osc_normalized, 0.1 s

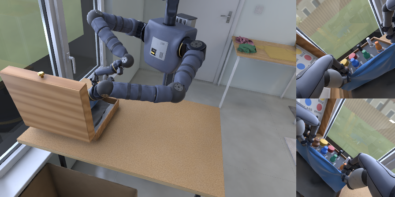R 517 -71 959, 24 -15 -96, 65 -70 28, 0, tips 16 43 122, 21 57 125, 5 60 124, -12 56 121, -28 58 109. L 674 7 945, 9 -26 -96, -44 85 -27, 0, tips 15 -40 125, 22 -53 126, 4 -51 125, -12 -47 122, -27 -49 110. Base. Camera 1034 737 1569, -62 -53 -58, -69 72 9

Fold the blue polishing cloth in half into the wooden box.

[0.000, 0.000, 0.000, 0.000, 0.000, 0.000, 1.00, 0.000, 0.000, 0.000, 0.000, 0.000, 0.000, 0.000, 0.000, 0.000, 0.000, 0.000, 0.000, 0.000, 0.000, 0.000, 0.000, 0.000, 0.000, 0.000, 0.000, 0.000, 1.00, 0.000, 0.000, 0.000, 0.000, 0.000, 0.000, 0.000, 0.000, 0.000, 0.000, 0.000, 0.000, 0.000, 0.000, 0.000, 0.000, 0.000, 0.000]
